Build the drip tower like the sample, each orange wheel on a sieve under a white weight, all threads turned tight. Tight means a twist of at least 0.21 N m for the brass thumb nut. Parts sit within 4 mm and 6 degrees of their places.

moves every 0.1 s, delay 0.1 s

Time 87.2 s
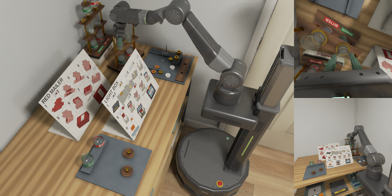C549 R458741575486599500504500400042e538655523

R501500499500500500510
hold
hold
hold
hold
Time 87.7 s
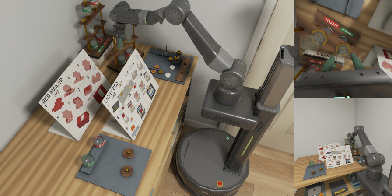C549 R458742575486599500504500400052e538655523

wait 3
R501492500
R501483500
R502474498
R506469496500502499500
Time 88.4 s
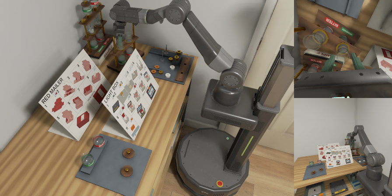C549 R458738575486599500504500400052e539654523

R520470488500514499500
R534479480499526498500
R544498480499530498500
R548519485499532498500
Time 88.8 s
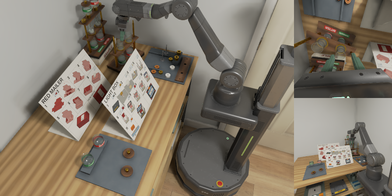C549 R466727570488599502484500401052e547644517

R546531490498538498500
R542535495497544498500
R540540498497545498500
R541543500497544498500
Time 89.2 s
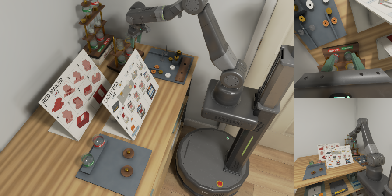C549 R486739566493600505432498427052e556637514

R541544500497543498500
R540544501497543499500
R536543500497544499500
R533540500497543499500
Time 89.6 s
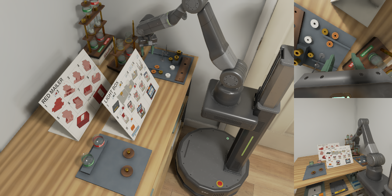C549 R503759566498600503401498485052e556638518

R527536500498530499500
R522531500499514499500
R515524500
R508516500
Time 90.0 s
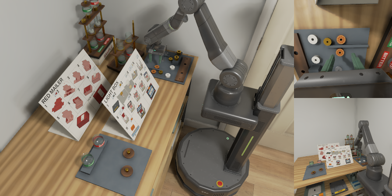C549 R515775566500600500405500530052e553643524

R504507499
R501502499500500500500
hold
hold
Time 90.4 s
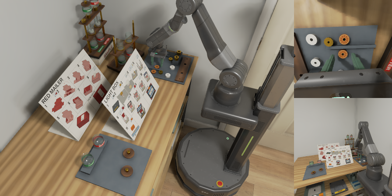C549 R517780566500600500405500530052e551645526

R501504499
R501509499
R501511499
R501510499
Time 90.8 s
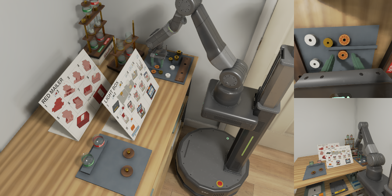C549 R518782566500600500405500530052e550646527

hold
R500501499
hold
R501499499500500500460
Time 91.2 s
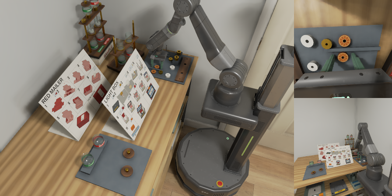C549 R517785566500600500405500530052e548648528

R501499500500500500460
R501499500500500500460
R501499499500500500460
R500499499500500501469
hold
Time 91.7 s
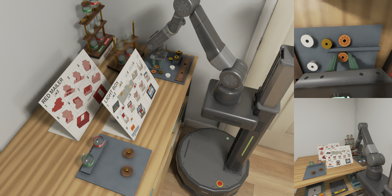C549 R518785566500600500405500530031e548648528

hold
hold
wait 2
R501493499
R501486499
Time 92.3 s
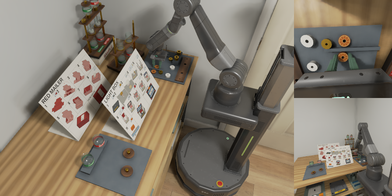C549 R517785566500600500405500530031e548648528

R502476500
R503468503
R506460512500498499500
R510458521500496499500
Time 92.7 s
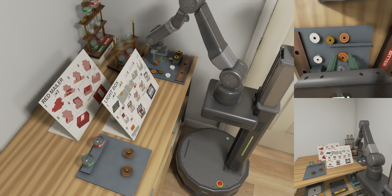C549 R518773567500600500405500530031e554642525

R515465531500493500500
R518475538500491500500
R517487537500491500500
R515495530500492500500
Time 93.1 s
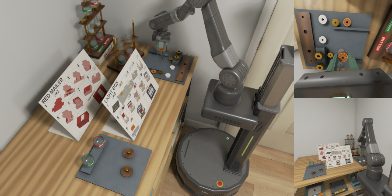C549 R525759582500600500402500519031e564637527

R510503519
R505507509
R502505502
hold
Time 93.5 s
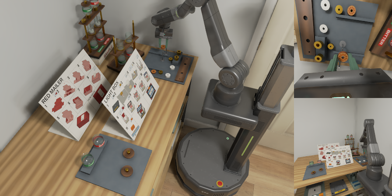C549 R528761590500600499401500514031e565639533

hold
hold
hold
R500501497
R500502495
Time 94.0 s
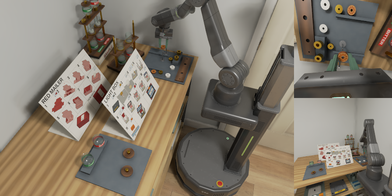C549 R528761590500600500401500514031e565639533

R500502494500499500500
R500502494
R500502494
R500502495
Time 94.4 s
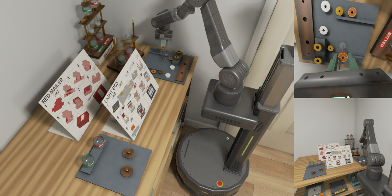C549 R528762587500600499401500513031e564639532

R500502495
R500503495
R501502496
R501502498
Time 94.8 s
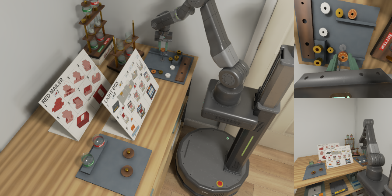C549 R527764586500600499401500513031e563639532

R500503499
R500504499
R501505499
R501505499
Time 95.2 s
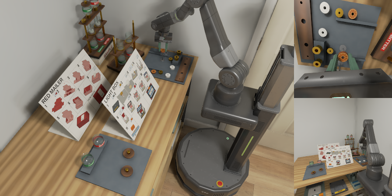C549 R527766586500600499401500513031e563640532

R501504499
R501502499
hold
R500499499
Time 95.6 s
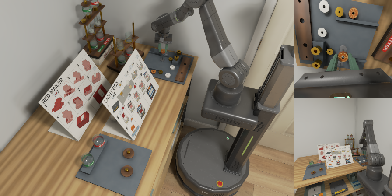C549 R527767586500600499401500513031e562641533

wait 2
R501506499
R501514499
R500523499
R501528499
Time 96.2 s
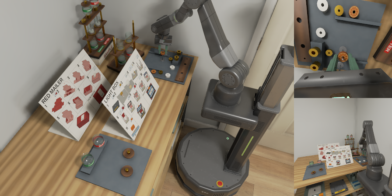C549 R527772586500600499401500513031e561642534

R501525499
R501519499
R501513499
R500508499
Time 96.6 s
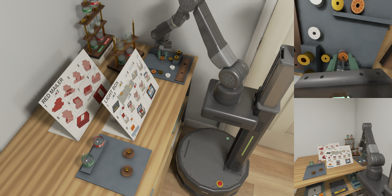C549 R528782586500600499401500513031e556648539

hold
hold
hold
R501500499500500500510
hold
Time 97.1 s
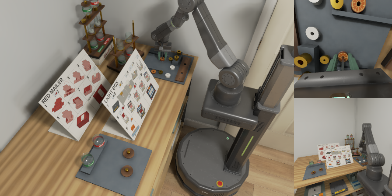C549 R527784586500600499401500513031e555650539

hold
hold
hold
hold
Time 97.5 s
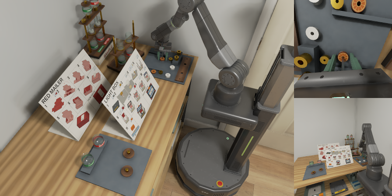C549 R528784586500600499401500513041e555650539

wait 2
R500491499
R501482499
R503472497
R506464492500499500500
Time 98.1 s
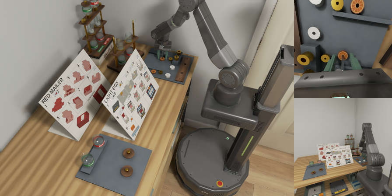C549 R528780586500600499401500513041e556648538

R515462479500496500500
R524468467500492500509
R529487461500489500500
R529507461500489500500
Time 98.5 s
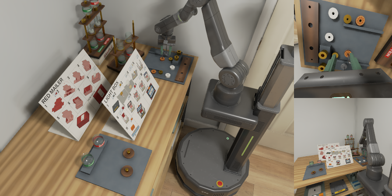C549 R534765577500600500400500506041e566635528

R521524471500493500500
R512531484
R506527493
R502518497500500499500
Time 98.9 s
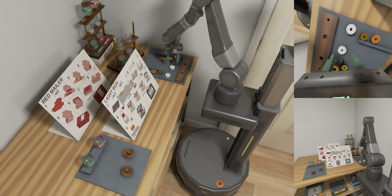C549 R543774565499600500400499495050e566635525

R501509499
hold
hold
hold
